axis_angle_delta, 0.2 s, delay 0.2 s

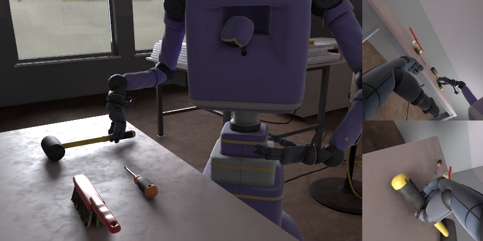R 344 -434 722, 26 -32 -91, 76 65 -1, 21, tips 12 21 105, 26 58 106, 7 58 106. L 339 94 739, -41 -90 14, -90 42 9, 83, tips 17 11 104, 26 -92 107, 7 -92 107. Camera 1377 99 1142, -92 -25 -31, -26 97 -2

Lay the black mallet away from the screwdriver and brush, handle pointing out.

right position: 0.0 0.0 0.0; rotation: 0.74 0.39 -0.55 0.5; gripper: 3.9; thumb: 0.1 -1.2 0.0; index: 0.0 1.2 0.1; middle: 0.0 1.2 0.1
left position: 0.0 0.0 0.0; rotation: -0.01 -1.00 -0.04 0.1
